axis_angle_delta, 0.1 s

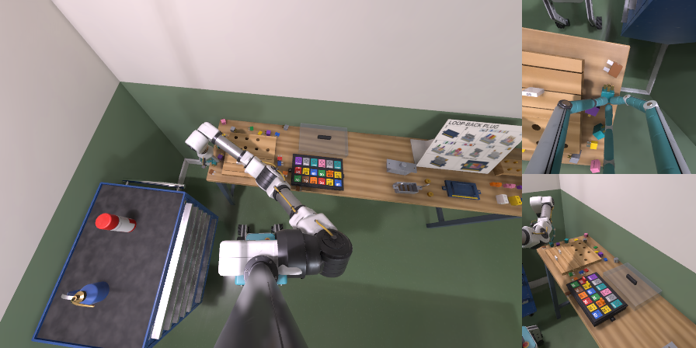R 531 279 45, 17 1 -99, 48 87 9, 5, tips 0 -9 200, 8 4 199, -8 4 200. Base. Camera 38 -1 1082, 36 -1 -93, -1 -100 0

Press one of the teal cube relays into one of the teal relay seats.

position: 0.0 0.0 0.5; rotation: 0.00 -1.00 -0.02 0.4; gripper: 1.2; thumb: 0.0 -0.5 0.0; index: 0.5 0.3 0.0; middle: -0.4 0.3 0.0
base: 0.0 0.0 0.0
